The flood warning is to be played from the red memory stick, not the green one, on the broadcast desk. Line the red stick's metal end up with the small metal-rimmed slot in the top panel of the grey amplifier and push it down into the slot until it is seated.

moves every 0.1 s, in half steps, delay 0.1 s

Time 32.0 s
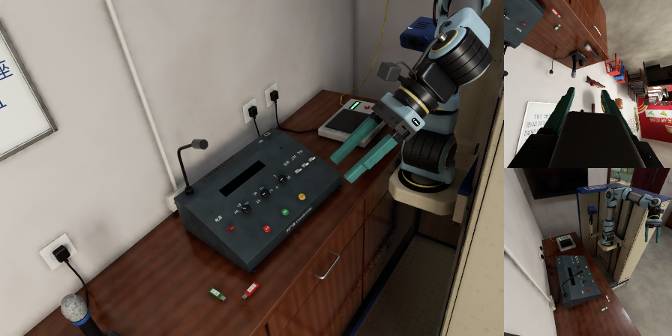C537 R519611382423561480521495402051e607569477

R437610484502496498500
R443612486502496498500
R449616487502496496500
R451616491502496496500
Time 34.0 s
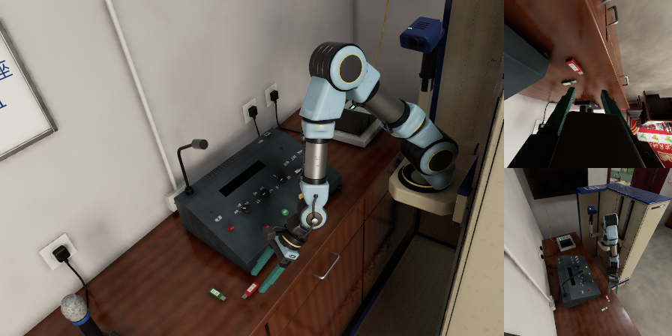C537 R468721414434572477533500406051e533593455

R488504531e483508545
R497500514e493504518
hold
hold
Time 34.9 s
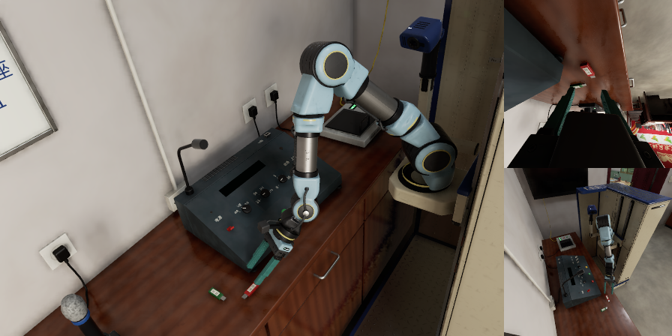C537 R465723420435572476534500406051e527597467

R482544497500498500500e448552533
R480552497e444564540
R484546497e452560535
R488534497
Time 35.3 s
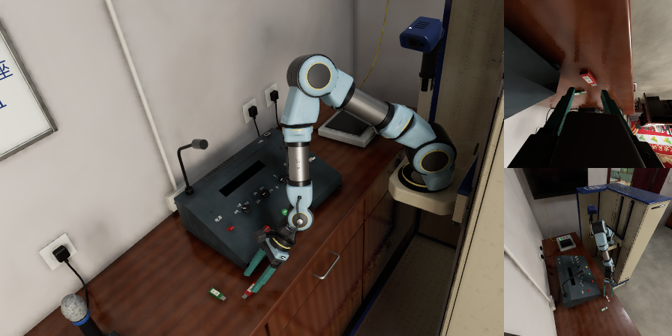C537 R461733419435572476535500406051e516609474

R494520496
R498512498500498500500
hold
hold
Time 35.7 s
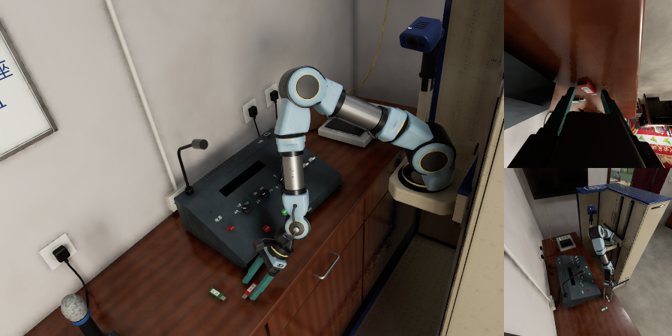C537 R460737418435572476535500406051e514612474

hold
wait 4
R502498500500500500460
R502498500500500500460
R500498500500500500460
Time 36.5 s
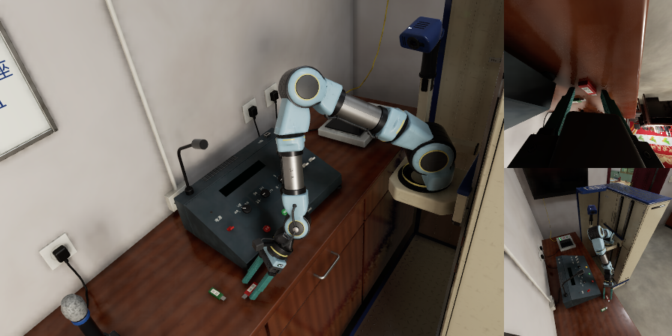C537 R460737419435572475536500407046e514612475

R500498500500500500463
hold
hold
R502496500
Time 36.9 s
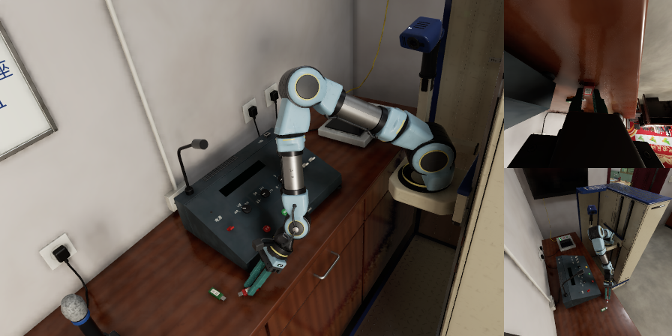C537 R460737418435572475536500407018e514612474

R502488500
R500476500
R500464502
R502456502
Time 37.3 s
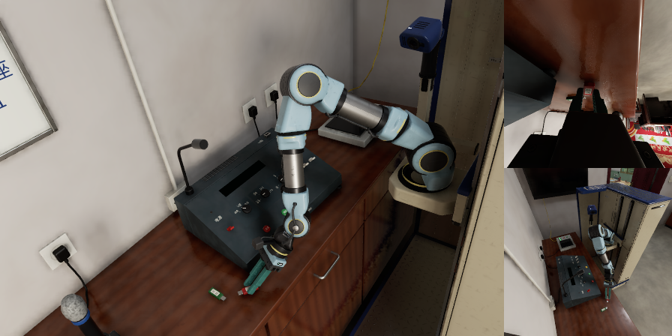C537 R460735418435572475536500407018e515610474

R502458500
R500466500
R500480500
hold
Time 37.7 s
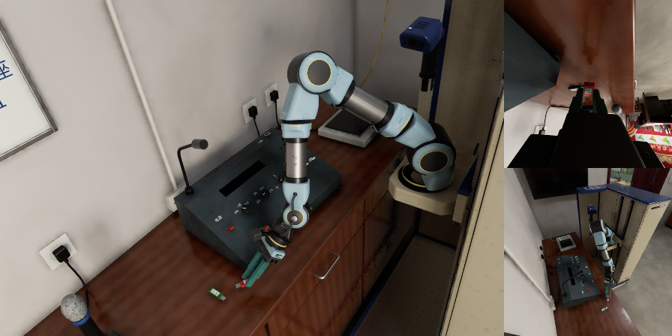C537 R460727419435572475536500407018e521603474

hold
R502496500498502500500
R506486500494510498500
R512474499488522495500
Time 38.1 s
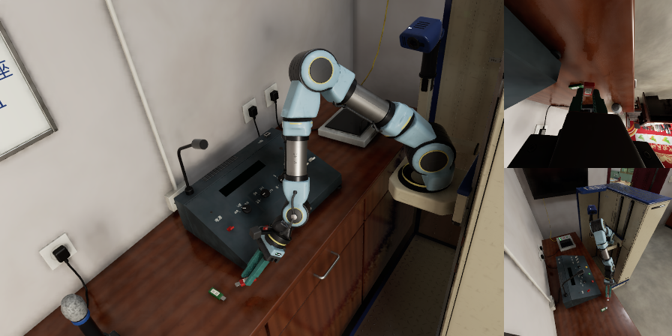C537 R460726419435572475535500406018e522602474

R516462499479534489500
R520454503475542488500
R523450511473548488500
R523448517471552488500
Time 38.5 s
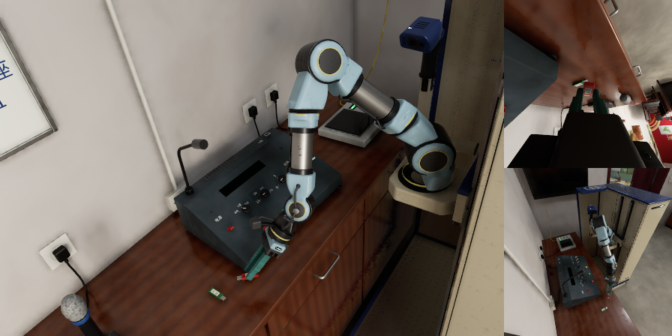C537 R463719419435573480513485402018e528596473

R523448523469552490500
R524450529469552492500
R522454535469552492500
R522456539469552492500
